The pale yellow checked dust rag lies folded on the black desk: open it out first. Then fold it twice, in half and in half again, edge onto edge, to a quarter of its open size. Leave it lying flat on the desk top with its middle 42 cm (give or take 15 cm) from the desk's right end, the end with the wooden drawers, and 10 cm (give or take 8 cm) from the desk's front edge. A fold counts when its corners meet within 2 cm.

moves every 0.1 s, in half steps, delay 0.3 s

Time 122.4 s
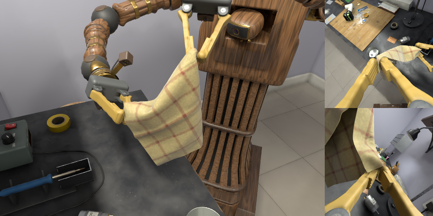C538 R482579342545500411420455460001e453574470 L515551349482569430404501527001e598533391

R496490496511486544500 L511516509503526500500
R496492496510488543500 L511518509500526500500
R496492496510488543500 L510520510500526500500
R496494496510488543500e533462445 L508522509501526499500e523540484
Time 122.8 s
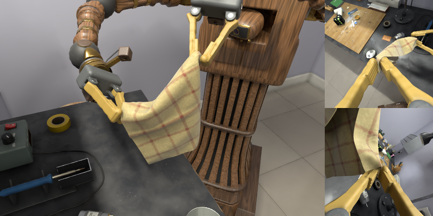C538 R481578340549518415437440451001e452559466 L517554350471570435409501542001e605535386

R496494496511488544500 L507522510501528499500
R496498496513488543500 L508524509501526499500
R496498496511488544500 L505526509501526499500
R497498497510488543500 L505528509503526500500
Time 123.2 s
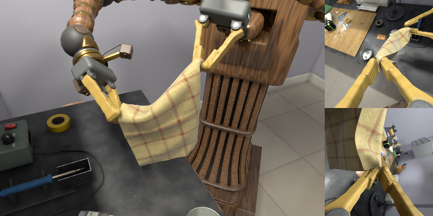C538 R480577339548536420458429443001e455548462 L518557351461571441417501555001e611539383

R496500496510488543500 L504528507503526500500
R496502496510488543500 L504530507501528499500
R497502497510488543500 L504528504501528499500
R497504497510488543500 L503530506501528499500
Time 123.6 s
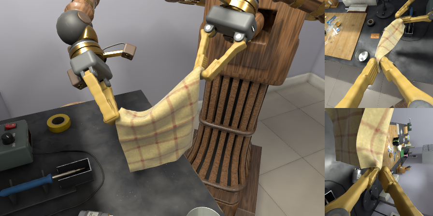C538 R478577337543552426482425436001e459539457 L519562352453571448427501568001e617544380

R497504497510488543500 L501528504503526500500
R497506497511488544500 L501528504500526500500
R497506497510488543500 L500528503500526500500
R497506497510488543500e556512440 L500528503500526500500
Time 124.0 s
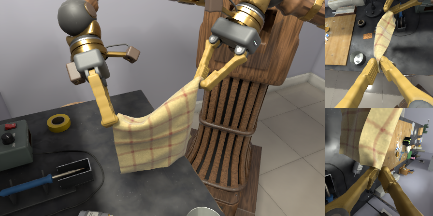C538 R477578336533566433506428431001e465533452 L519568352446572457439501579001e621548379

R497506497508490541500 L499526501503524500500
R496506498509490539500 L500522500501524499500
R500504500507492531500 L499516501501520499500
R500502503506494524500 L500512503500514500500
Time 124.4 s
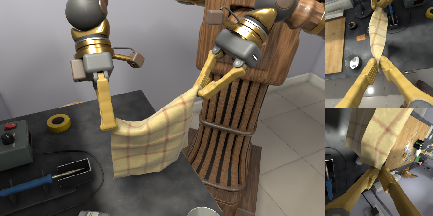C538 R476580334519577439529436429001e471528447 L519573352440572467452501588001e625553378

R501502504 L500506503500508500500
hold
R503498506500500503500
hold
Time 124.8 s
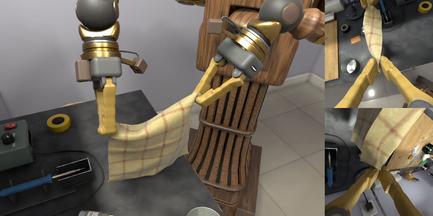C538 R476581333508582444543446428001e477526443 L518576352437573474462500593001e626555378

hold
R503498509
hold
hold
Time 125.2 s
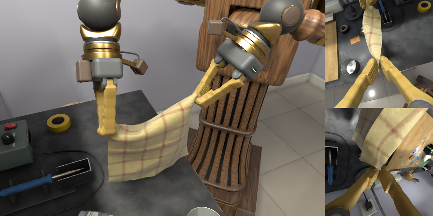C538 R476581332507582444544447428001e478525442 L518576352437573475463500593001e626556378

L501498507
hold
hold
hold
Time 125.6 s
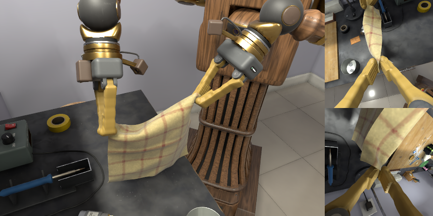C538 R476581332507582444544447428001e478525442 L518576352437573475463500593001e626556378

hold
hold
hold
hold
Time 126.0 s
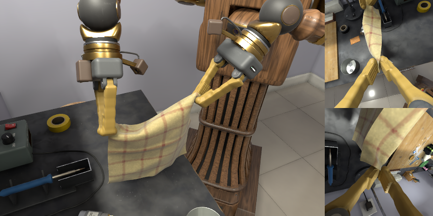C538 R476581332507582444544447428001e478525442 L518576352437573475463500593001e626556378

hold
hold
hold
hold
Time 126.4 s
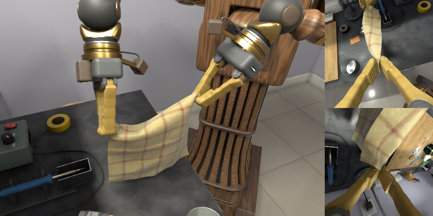C538 R476581332507582444544447428001e478525442 L518576352437573475463500593001e626556378

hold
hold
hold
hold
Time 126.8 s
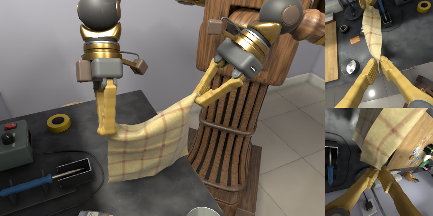C538 R476581332507582444544447428001e478525442 L518576352437573475463500593001e626556378

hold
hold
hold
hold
